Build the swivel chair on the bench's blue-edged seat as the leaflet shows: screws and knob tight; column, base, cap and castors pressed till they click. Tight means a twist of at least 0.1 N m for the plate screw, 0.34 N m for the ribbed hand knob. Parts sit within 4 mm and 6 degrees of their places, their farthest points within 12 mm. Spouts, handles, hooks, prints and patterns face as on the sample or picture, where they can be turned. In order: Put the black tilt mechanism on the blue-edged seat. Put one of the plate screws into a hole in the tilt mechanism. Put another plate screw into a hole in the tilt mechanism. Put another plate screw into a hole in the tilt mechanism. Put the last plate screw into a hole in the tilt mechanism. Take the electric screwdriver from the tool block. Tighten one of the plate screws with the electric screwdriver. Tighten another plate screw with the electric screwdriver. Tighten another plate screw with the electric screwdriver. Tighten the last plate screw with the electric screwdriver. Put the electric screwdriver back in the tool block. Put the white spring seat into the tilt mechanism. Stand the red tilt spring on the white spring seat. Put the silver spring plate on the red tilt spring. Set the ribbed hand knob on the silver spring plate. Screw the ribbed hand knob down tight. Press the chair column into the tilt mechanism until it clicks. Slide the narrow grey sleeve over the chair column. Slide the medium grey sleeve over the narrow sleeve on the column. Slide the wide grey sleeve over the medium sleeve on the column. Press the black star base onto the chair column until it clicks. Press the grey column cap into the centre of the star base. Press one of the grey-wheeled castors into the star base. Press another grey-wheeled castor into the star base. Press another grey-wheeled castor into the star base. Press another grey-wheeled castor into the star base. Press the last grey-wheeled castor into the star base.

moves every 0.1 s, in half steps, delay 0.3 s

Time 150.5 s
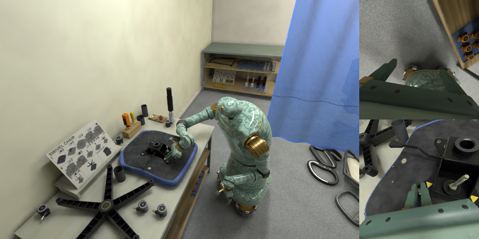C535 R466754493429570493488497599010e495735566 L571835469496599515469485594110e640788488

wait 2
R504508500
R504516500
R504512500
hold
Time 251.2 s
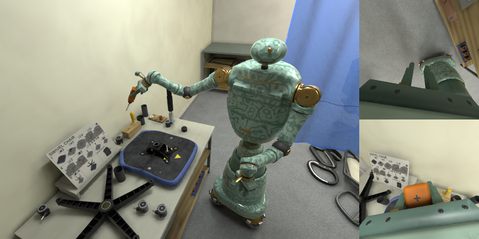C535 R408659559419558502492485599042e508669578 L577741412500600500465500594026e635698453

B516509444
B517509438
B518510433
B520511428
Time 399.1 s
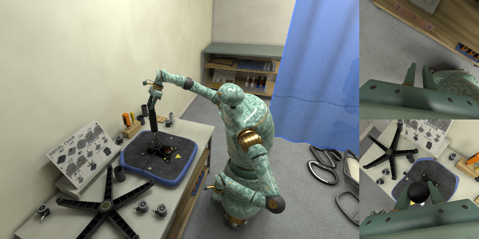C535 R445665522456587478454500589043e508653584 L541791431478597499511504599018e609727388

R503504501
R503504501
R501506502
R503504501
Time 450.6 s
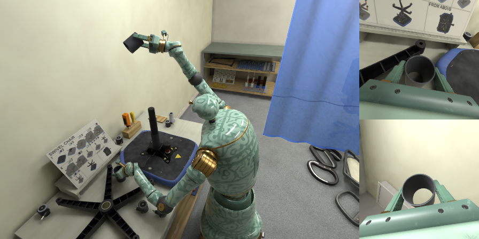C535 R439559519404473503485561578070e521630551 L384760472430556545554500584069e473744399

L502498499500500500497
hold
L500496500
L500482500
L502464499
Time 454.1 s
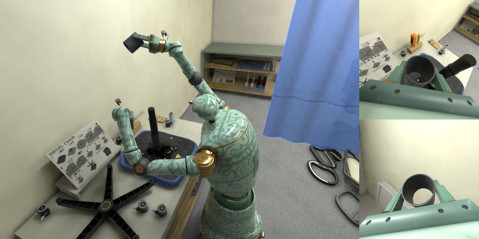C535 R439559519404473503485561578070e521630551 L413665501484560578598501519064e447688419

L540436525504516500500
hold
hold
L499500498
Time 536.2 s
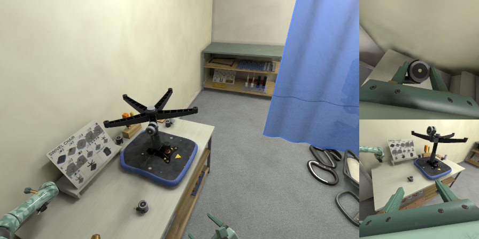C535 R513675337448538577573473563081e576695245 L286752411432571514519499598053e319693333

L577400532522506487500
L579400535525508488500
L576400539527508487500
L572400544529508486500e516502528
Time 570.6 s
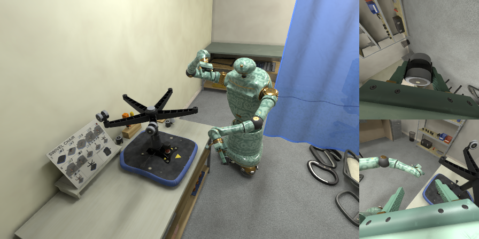C535 R545647586510556418413465465081e517667678 L568744471528548417547569556057e624704525

B496492505
B498496503
hold
hold
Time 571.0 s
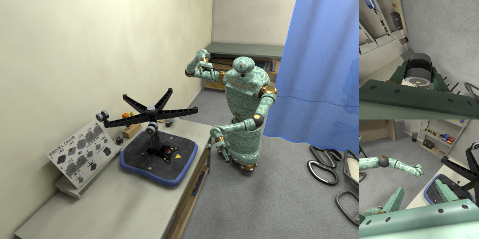C535 R546647590513556418414465462081e515667680 L573744475530548418545569557057e627704531

hold
hold
B500499501
B501494504
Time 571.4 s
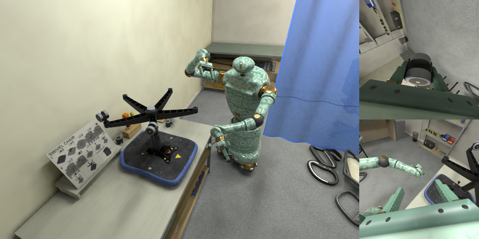C535 R547647590513556418414465462081e515667680 L574744475531548418545569557057e627704532

B502487509
B503479515
B504472520
B505465525
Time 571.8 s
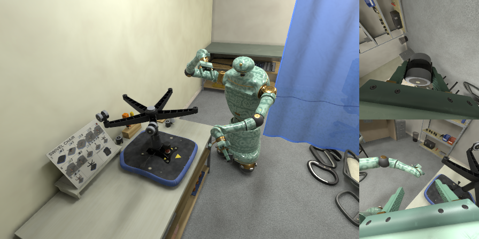C535 R546647590514556418415465461081e514667680 L574744476531549418544569558057e627704532

B507458531
B508452535
B509447538
B510442542
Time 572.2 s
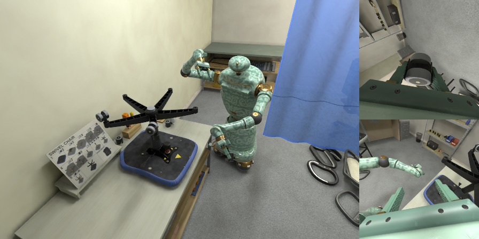C535 R541647592519556420417465456081e505667680 L577744479536548421540569560057e626704538

B511438546
B511434548
B512432549
B513429551
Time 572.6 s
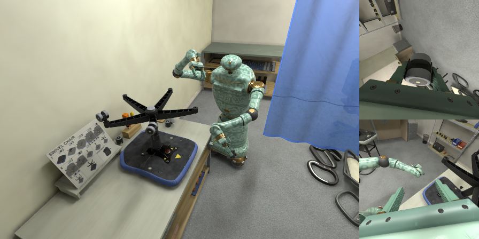C535 R532647593528556422423465446081e487667677 L581744486546548425533569565057e623704550

B513428552
B513428552
B512429552
B512430551
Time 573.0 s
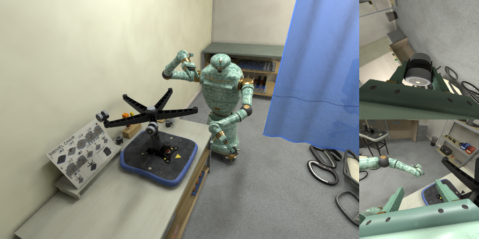C535 R521647594540556427432465436081e464667670 L585744495556548433523569569057e617704564

B512433549
B512436547
B510440544
B509444540
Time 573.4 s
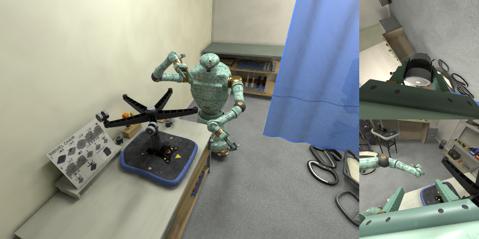C535 R509647593550556434443465426081e441667659 L587744505566548442512569572057e609704579

B508449536
B508455532
B506461529
B505468524
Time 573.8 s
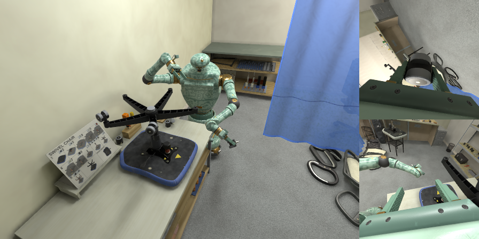C535 R499647591558556441453465419081e423667647 L588744514573548451503569572057e600704590

B504475518
B503482512
B501490506
hold
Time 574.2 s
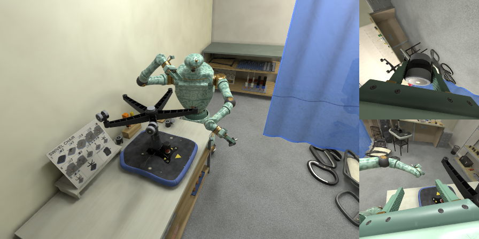C535 R494647589563556446459465416081e412667638 L589744519576548457497569573057e594704596

hold
hold
hold
hold
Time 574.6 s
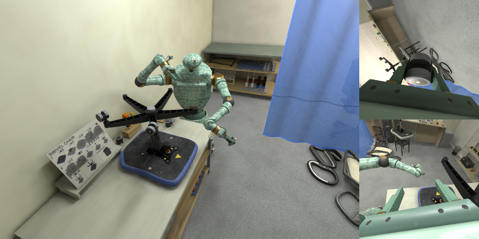C535 R492647588564556447461465415081e409667635 L588744520577548459496569572057e591704598

hold
L478454490492502518500
L455408478485502534500
L444382475481502543500
L445386477481502543500
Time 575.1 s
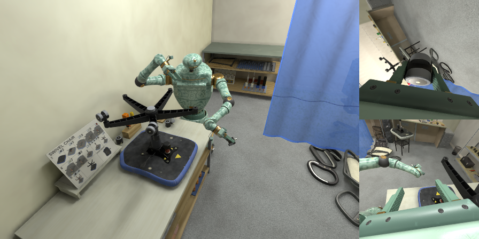C535 R492647588564556447461465415081e409667635 L588744520576549458495569572057e591704598

L446386479481504543500e501440495
L446384483481504543500e499440498
L445380488482504545500e496444500
L444382491483504547500e495444503
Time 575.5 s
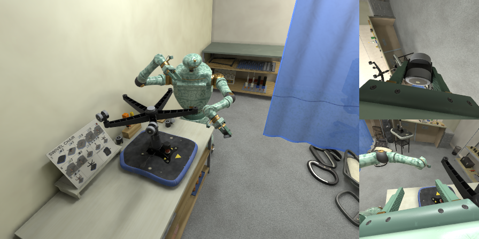C535 R492647588564556447461465415081e409667635 L576720514558564450473573563057e592694596

L444382491482504548500
L443382494482504548500
L440380500483506550500
L437380502485506553500
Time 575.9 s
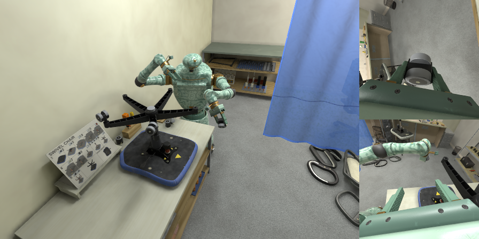C535 R492647588564556447461465415081e409667635 L564696511533572439451568554057e591681596

L433382504486506555500
L429386505485506557500
L421396507487508561500
L415412506491510563500
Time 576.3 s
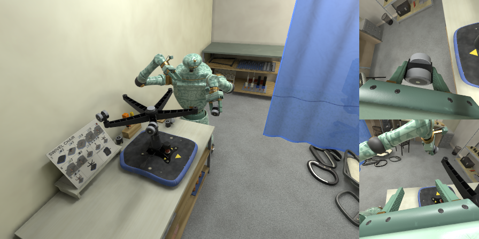C535 R492647588564556447461465415081e409667635 L551671510503572430430551550057e588671597

L405438505496510565500
L404464503500510560500
L440484500499506538500
L478494499
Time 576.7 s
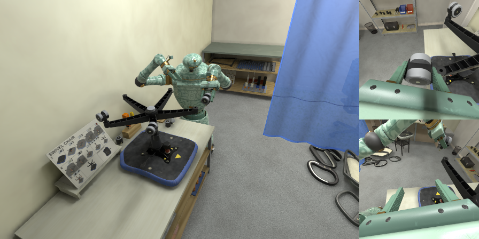C535 R492647588564556447461465415081e409667635 L534650511468559426416519551057e582663599

L500498500499502503500
hold
hold
L496516500500498500500
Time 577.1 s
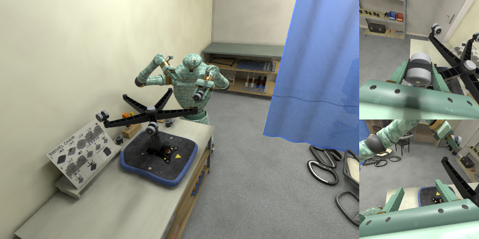C535 R492647588564556447461465415081e409667635 L523647511453550427416500554057e579665598

L491530501
L493534500e515522494
L498524501
L500512504
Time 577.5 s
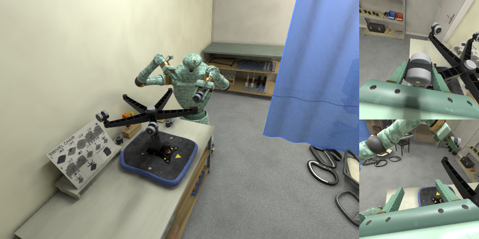C535 R492647588564556447461465415081e409667635 L522649511453550427416500554057e579666598

L500502504502500499500
hold
hold
L501496502
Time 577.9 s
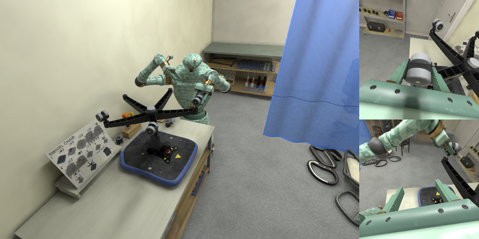C535 R492647588564556447461465415081e409667635 L522654510453550427416499554057e582670597

hold
L501498502
L502502499
L502506499
L501508502
L501510502
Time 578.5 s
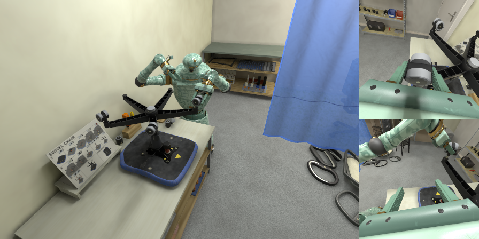C535 R492647588564556447461465415081e409667635 L521654510453551428416499554057e581669597

L500510500
L501508502
L501508502
L499508503
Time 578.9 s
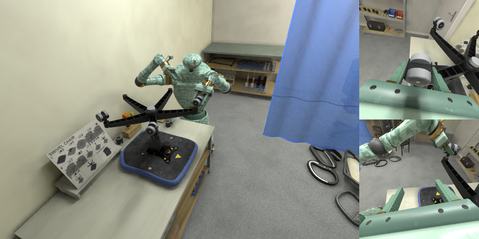C535 R492647588564556447461465415081e409667635 L522656510453551428416499554057e582671597

L499508503
L501506502
hold
hold
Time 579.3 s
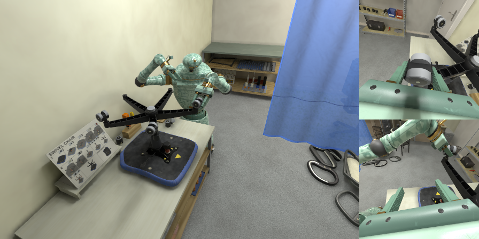C535 R492647588564556447461465415081e409667635 L522658510453551428416499554057e583673596

L500504500
L500508500
L500514500
L500518500
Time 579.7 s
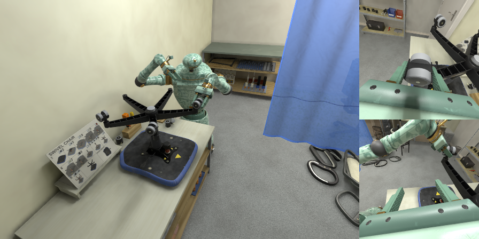C535 R492647588564556447461465415081e409667635 L522659510453551428416499554057e584674596

L500522500
L497526499
L497526499
hold
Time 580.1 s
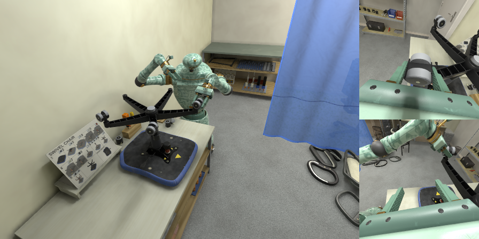C535 R492647589564556447461465415081e409667635 L522660510453550427416499554057e585675596

hold
R454532508502502520500 L497518499
R408564517504502539500 L497512499501500497511
R386580516504502546500
R391582504507504547500 L500504500
R394586490508504549500 L510480513
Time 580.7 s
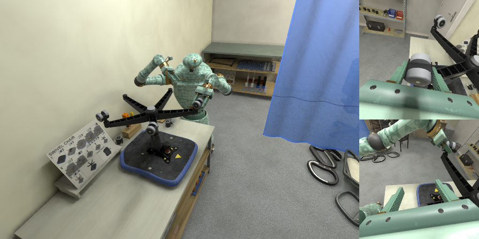C535 R486652590558562447463462415081e407668637 L522660510453550427416499554057e584675596

R401590477508504549500 L515464526
R406594462508506546500 L522450538
R411596455507506544500 L529444541
R415594455508504542500 L520460530
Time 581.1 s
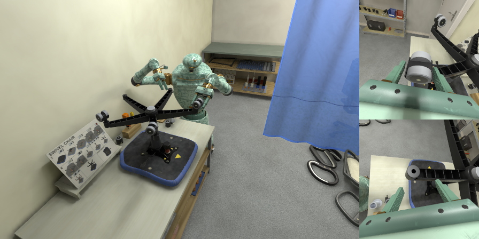C535 R463670589533580449476455414081e398671647 L523659512453550427416499554068e585675596

R415596455508504542500 L507484512
R414598456507506540500
R413598458506506538500
R414594464508504537500
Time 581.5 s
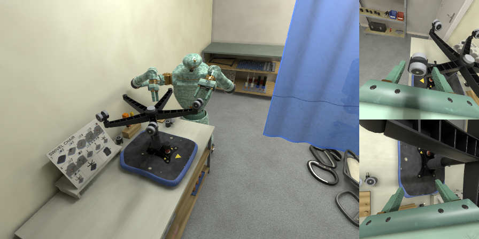C535 R444690580505588453488454412081e395677648 L527650519453550427416500554068e590671597

R413594465511504538500
R411594466511504538500
R410594469511504538500
R406590474512504537500
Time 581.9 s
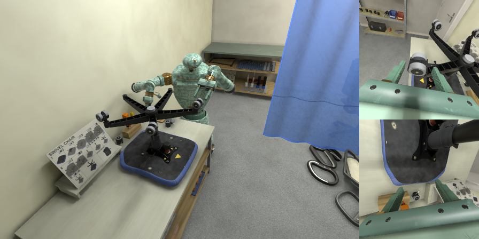C535 R426710571479589458497457410081e395686647 L527650518453550427416499554068e590671597

R403586478512504537500 L501498502
R401584481516502535500
R397580486517502534500
R389570493520506530500
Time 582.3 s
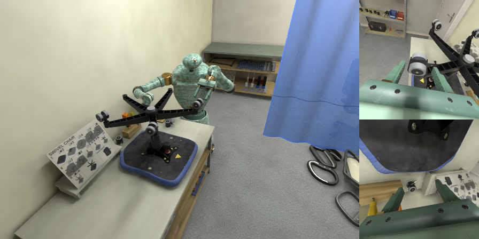C535 R406730564456583467505466406081e397696646 L527650518453550427416499554068e590671597

R385558502524508525500
R380544521531510521500
R387532536532512516500
R431516529521508508500
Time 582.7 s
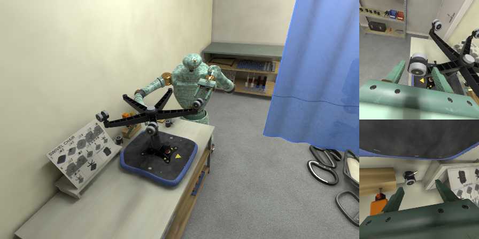C535 R384746562437575481508481402081e400703644 L527650518453550427416499554068e590671597

R475504512
hold
hold
hold
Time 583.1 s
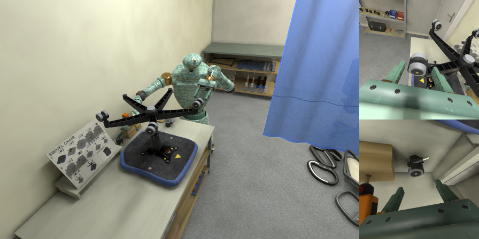C535 R365751567430571499502500400081e403704640 L527650518453550427416499554068e590671597

hold
R502500499
hold
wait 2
R483530503500498500500
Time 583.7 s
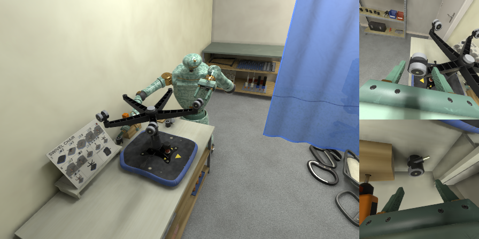C535 R365751567429571498502500400081e403704640 L527650518453550427416499554068e590671597

R466562506500496500500
R465566504
R472552503
R480536502498498501500
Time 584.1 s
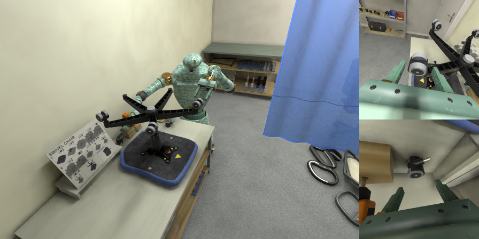C535 R363756567429571498503500400081e404705640 L527650518453550427416499554068e590671597

R487524501
R491512501
hold
hold
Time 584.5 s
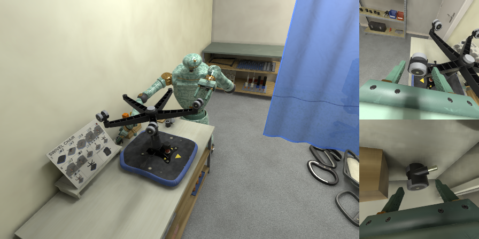C535 R357766567429571497504500400081e406710639 L527650518453550427416499554068e590671597

R501498502500500500460
R501500502500500500460
R501500502500500500460
R500500500500500500490
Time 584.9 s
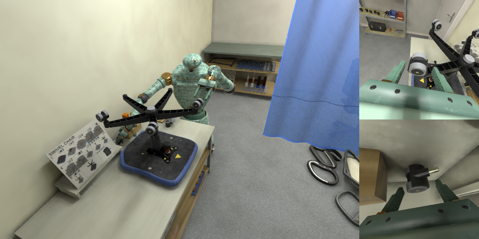C535 R356767567429571496505500400078e407710638 L527650518453550427416499554068e590671597

R500496500500500500490
R500484500500500500490
R500466500
R501442502
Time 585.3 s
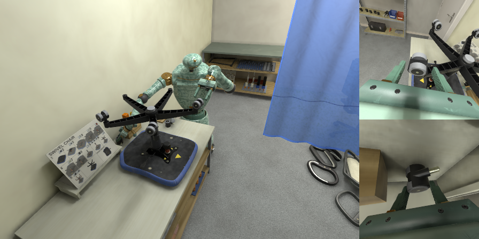C535 R356767567429570497505500400052e407710638 L527650518453550427416499554068e590671597

R501430502
R501450502
hold
hold
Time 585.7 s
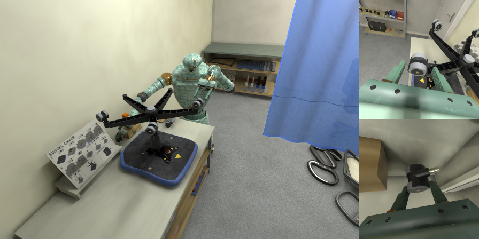C535 R356759567429571496505500400052e405708640 L527650518453550427416499554068e590671597

hold
R538472471470510501500
R578448443442522504500e500490496
R602440445430530499500
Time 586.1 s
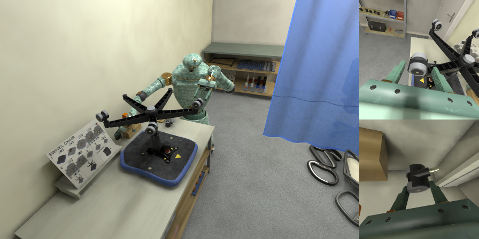C535 R356755567429571497505500400052e403706640 L527650518453550427416499554068e590671597

R610446466429532490500
R615448486435532476500
R619450497442532464500
R616448504451530452500
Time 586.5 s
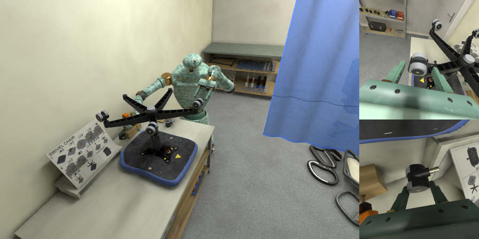C535 R373746557428566480489461409052e403705640 L527650518453550427416499554068e590671597

R609448508461526446500e497488502
R600444513470524441500e494478501
R594440514477520437500
R586436517483516436500
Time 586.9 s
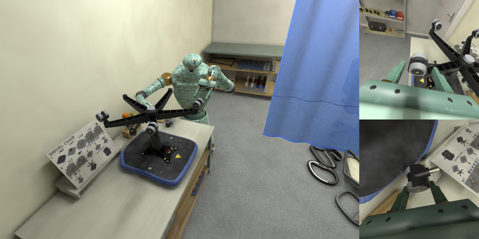C535 R398735557442574467456437436052e402706641 L527650518453550427416499554068e589671597

R579432521486512436500
R574426524490510436500
R569422527495508436500
R563416528497506435500
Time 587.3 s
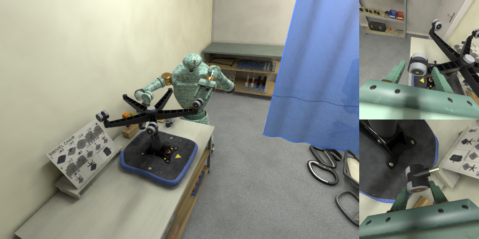C535 R417723560474588460423456454052e401701642 L527650518453550427416499554068e590671597

R557410529497504435500
R549404529499504436500
R541398527499504436500
R534394522501502434500
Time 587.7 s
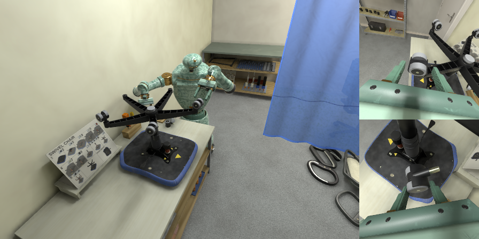C535 R431706566513589457409494460052e397695645 L527650518453550427416499554068e590671597

R527390522502502436500
R526390520505504437500
R527394522506504436500
R536404525511504436500
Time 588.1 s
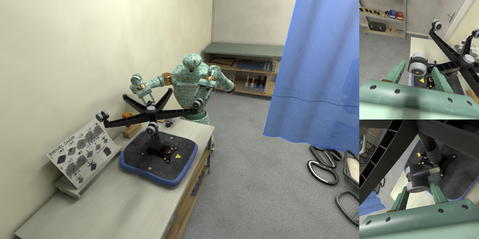C535 R439685571550575458415536463052e395690648 L527650518453550427416499554068e590671597

R547414528515504435500
R560424532521504437500
R570434536525502436500e499532503
R577444541528498437500
